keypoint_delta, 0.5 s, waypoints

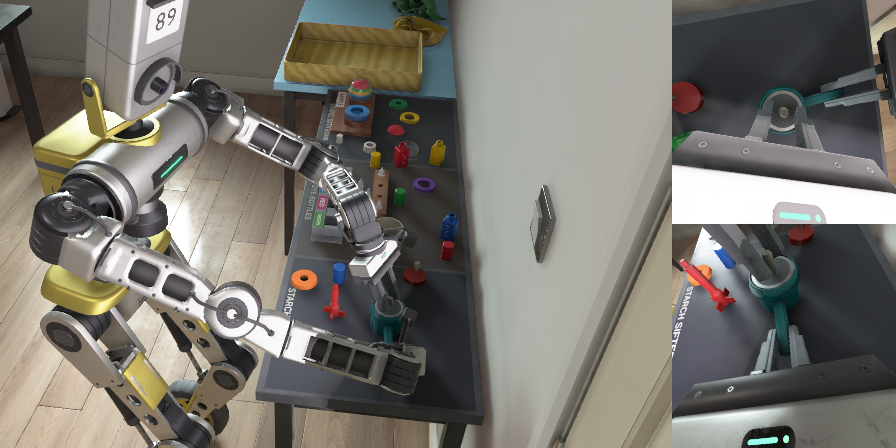R 149 993 877, 2 61 79, 100 0 -3, 15. L 151 948 965, 36 91 -21, -51 0 -86, 30. Base. Camera 1022, 3 62 79, 100 -5 0

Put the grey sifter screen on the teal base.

R500500500515500500485500500 L500479504482500468519500539 B500500500
